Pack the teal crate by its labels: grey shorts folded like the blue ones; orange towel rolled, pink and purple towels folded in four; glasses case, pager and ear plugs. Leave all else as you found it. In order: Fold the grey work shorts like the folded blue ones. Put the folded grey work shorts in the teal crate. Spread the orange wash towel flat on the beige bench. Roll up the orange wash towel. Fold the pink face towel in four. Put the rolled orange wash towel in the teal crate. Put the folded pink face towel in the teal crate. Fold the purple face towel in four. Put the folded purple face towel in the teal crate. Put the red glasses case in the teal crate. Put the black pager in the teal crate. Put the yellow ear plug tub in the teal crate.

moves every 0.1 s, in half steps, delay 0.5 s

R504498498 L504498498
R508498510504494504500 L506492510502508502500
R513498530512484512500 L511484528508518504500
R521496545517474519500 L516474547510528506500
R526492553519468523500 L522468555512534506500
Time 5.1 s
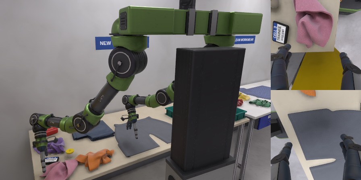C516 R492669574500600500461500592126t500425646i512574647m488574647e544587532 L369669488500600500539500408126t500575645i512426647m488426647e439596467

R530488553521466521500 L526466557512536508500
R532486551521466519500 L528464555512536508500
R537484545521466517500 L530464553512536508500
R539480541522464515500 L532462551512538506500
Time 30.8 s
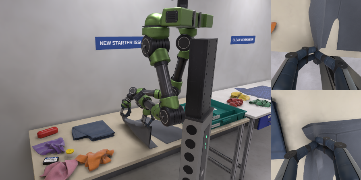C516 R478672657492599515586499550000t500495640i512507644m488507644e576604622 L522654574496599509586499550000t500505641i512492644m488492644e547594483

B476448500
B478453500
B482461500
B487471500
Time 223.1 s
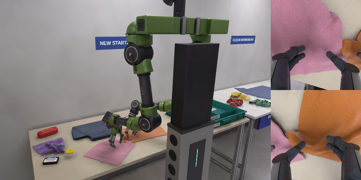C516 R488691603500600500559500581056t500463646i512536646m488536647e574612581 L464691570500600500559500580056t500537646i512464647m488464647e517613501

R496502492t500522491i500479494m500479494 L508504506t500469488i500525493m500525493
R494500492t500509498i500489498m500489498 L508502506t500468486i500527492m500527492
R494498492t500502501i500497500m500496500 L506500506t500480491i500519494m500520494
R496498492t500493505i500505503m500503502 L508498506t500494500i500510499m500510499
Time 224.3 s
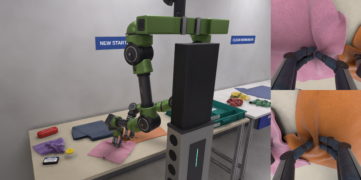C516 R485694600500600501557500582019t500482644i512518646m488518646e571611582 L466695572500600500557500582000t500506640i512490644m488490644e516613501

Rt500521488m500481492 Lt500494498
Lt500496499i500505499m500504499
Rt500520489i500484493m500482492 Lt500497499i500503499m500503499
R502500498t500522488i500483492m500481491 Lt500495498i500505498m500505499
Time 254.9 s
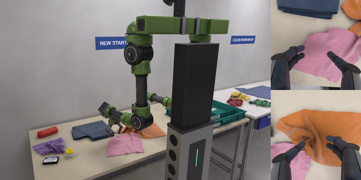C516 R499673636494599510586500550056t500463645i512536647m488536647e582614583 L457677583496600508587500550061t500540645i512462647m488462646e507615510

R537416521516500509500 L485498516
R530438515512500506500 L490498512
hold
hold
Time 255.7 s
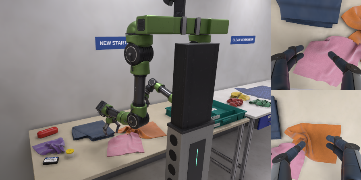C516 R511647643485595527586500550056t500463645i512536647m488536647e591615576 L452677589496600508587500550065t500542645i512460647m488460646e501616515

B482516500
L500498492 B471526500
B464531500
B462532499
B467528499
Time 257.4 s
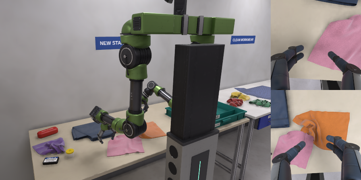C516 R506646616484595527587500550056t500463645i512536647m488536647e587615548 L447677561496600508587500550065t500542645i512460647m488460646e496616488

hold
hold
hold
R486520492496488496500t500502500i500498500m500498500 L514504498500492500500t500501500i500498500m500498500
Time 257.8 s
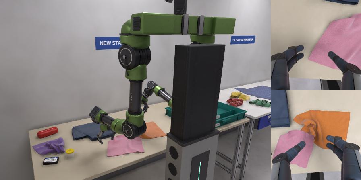C516 R506646616485595527587500550056t500463645i512536647m488536647e586615548 L446677561496600508587500550065t500542645i512460647m488460646e495616488

R472542487494474492500t500509499i500493499m500493499 L528508499498482498500t500502500m500497500
R461560483492464488500t500502500i500498500m500498500 L540512499496474498500i500498500
R457566481490460488500t500512497i500490498m500490498 L544512499496472496500t500503500i500498500m500498500
R457566479490458488500t500502500i500498500m500497500 L544514497498472496500t500502500i500498500
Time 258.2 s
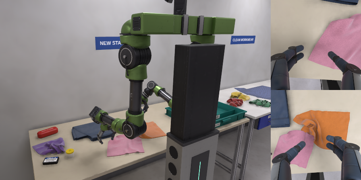C516 R506646616485595527587500550056t500463645i512536647m488536647e586615548 L447677561496600508587500550065t500542645i512460647m488460646e495616488

R457566477490458488500t500506499i500495499m500495499 L544514497498472496500t500502500i500497500m500498500
R457566477488458488500t500514497i500489498m500489498 L544514495498472498500i500498500
R455566477488458488500t500502501i500497501m500497501 L544514497498472498500t500502500i500498500m500497500
R455566479488458488500t500499501i500501501m500500501 L544514497498470496500m500498500
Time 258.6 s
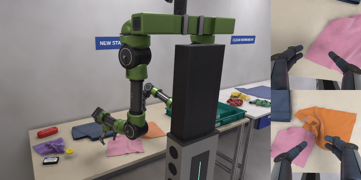C516 R501654613486597521577497564045t500469645i512531646m488531646e582615552 L452679561496600505580500560069t500544645i512458647m488457646e498616484

R455568479490458488500t500502500i500497500m500497500 L544512497498470496500t500502500i500498500m500498500
R455568479490458488500t500499501i500498501m500499501 L544512497498470496500t500502500i500498500
R455568479490460488500t500504499i500496499m500496499 L544514497498472498500t500502500i500497500m500498500
R455566477490460488500t500500502i500499501m500499501 L546514498498472498500t500502500i500498500
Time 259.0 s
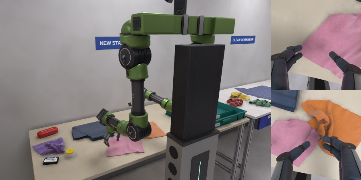C516 R493665610489599513560496580025t500480643i512522645m488522645e574612559 L458681561497600503570500571073t500546645i512455647m488455646e502615480

R459564479490462488500t500506499i500495499m500495499 L544516497498474498500
R471556483492472492500t500515494i500487496m500487496 L532522497498480498500
R486548490496484496500t500502500i500499500m500498500 L518530497
R496542494t500494503i500503502m500504502 L508536498
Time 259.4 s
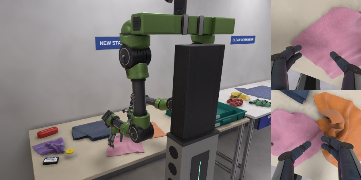C516 R487675607494600506542497591026t500479644i512522646m488522646e565609564 L464683561499600502559500581077t500548645i512454647m488454646e504615476

R502540496t500490504 L504538498
R502536498i500503501m500504501 L502536500
R504532498500502500500 L500532498500502500500
R512520490500514500500 L490522496500514500500
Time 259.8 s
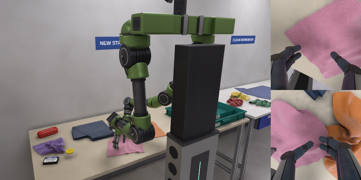C516 R480687604500600500523500597008t500489642i512514644m488513644e550600573 L471687560500600500547500588080t500549645i512452647m488453647e505614471

R523512481500526500500 L480510493502528500500
R531504473500536500500 L474502493502538500500
R535502469500542500500 L470502491500542500500
R533502465500544500500 L468502493500544500500m500499500
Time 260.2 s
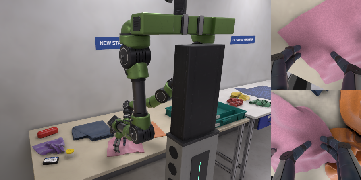C516 R480693604500600500522500598023t500479646i512519646m488520647e546597576 L471693560500600500546500589080t500549645i512452647m488453647e504614472

R531502463500544500500 L466502495500544500500
R527502461500544500500i500501501 L466502499500544500500
R525502459500546500500 L466502501500546500500t500499500
R523502459500546500500 L466502501500546498500
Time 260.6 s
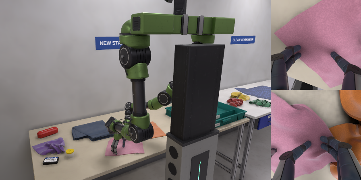C516 R483694600500600500538500592023t500479645i512519646m488520646e554603570 L467694559500600500561500579080t500549645i512452646m488453646e503615476

R521502457500546500500i500501500 L466500503500546498500
R519502455500544500500t500499500 L466502505500544500500i500499500m500498500
R515502454500544500500 L468502509500544500500
R513502454500544500500 L468502511498544500500m500498501
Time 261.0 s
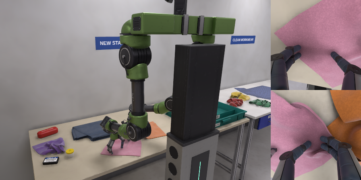C516 R487694596500600500557500582023t500479645i512520647m488520646e562608564 L462694559499600500576500565080t500550645i512452646m488453646e501615481

R509502454500544500500 L468500513498546500500
R507502454498546502500 L470502513498546498500i500499501
R506502452498546502500 L471502515500546498500
R502502452500546502500t500499501m500501501 L471502517500546500500
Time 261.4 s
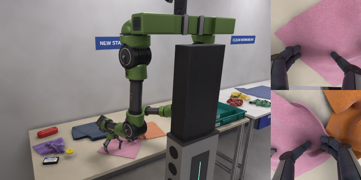C516 R490694589500600501576499566024t500479645i512520646m488520646e571612556 L457694560500600501590500544080t500549645i512452646m488452646e496616487

R498502454500544500500i500501501 L473502519500544500500
R496502454500544500500 L473502521500544500500i500501500
R495502456500542500500 L477502523500542498500
R497502466500532500500 L483502517500532498500
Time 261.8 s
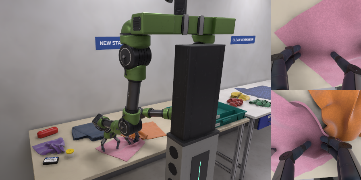C516 R491694581500600500591500542024t500479645i512520646m488520646e580615549 L451694562500600500598500517081t500549645i512451647m488451647e488615496

Lt500499501m500500499
R500504490
Rt500499500
Rm500500499 Lt500499500
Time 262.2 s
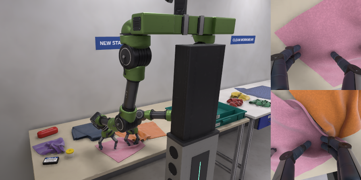C516 R491694575500600500598500522024t500479646i512520647m488520647e583615546 L447694565499600500600501496081t500549645i512451647m488451647e484614501

Ri500501500 Lm500500501
hold
hold
R504488500500498500500t500498500
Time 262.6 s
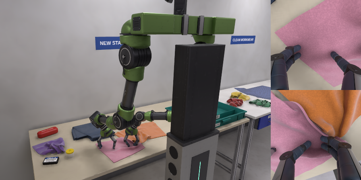C516 R490694573500600500599500511024t500479646i512520647m488521647e585615545 L446694567500600500599500486080t500549646i512452647m488452646e481612506

R508474502500496500500t500497500i500502500
R508460504500494500500 Lm500499500
R512456508500492500500t500496500i500505500m500505501
R523460527502480500500
R536470549502468500500t500497500i500504500m500505500 Lt500500499i500500499
R548476566504458502500t500495500i500506500m500506500
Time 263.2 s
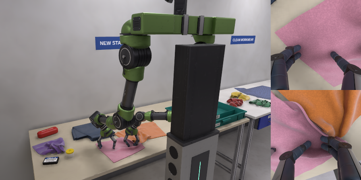C516 R490694572500600500599500511025t500479646i512520647m488521646e585615545 L446694567500600500599500485080t500549646i512452647m488452647e481612506

R554480572504454502500t500497500i500503500m500504500
R556480574506454502500t500492500i500508500m500508500
R556482576506452500500t500496500i500503500m500504500
R556482576506452500500t500490500i500510500m500510500 Li500500501
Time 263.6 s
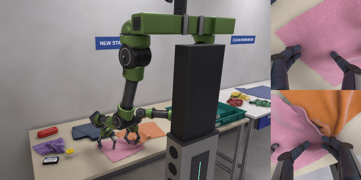C516 R493687575500600501598500519034t500474646i512525647m488524647e588615544 L446694567500600500599500485080t500549646i512452647m488452647e481612506

R556482576504452500500t500497500i500503500m500503500
R556482576504452500500t500490500i500510500m500510500 Li500500501
R556480576506452500500t500497500i500504500m500504500 Lt500500501
R556480576506454498500t500489500i500511500m500511500
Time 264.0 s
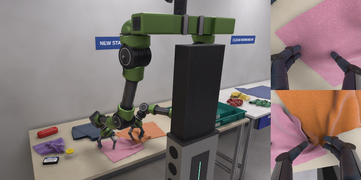C516 R500684585499600503592500539043t500469646i512529647m488529647e589616544 L446694567500600500599500485080t500549645i512452646m488452647e481612506

R556482576506454498500t500497500i500504500m500504500 Lm500498500
R556494572504454498500t500490500i500510500m500510500
R554506566502454498500t500496500i500504500m500504500
R554516562500456496500t500490500i500510500m500510500
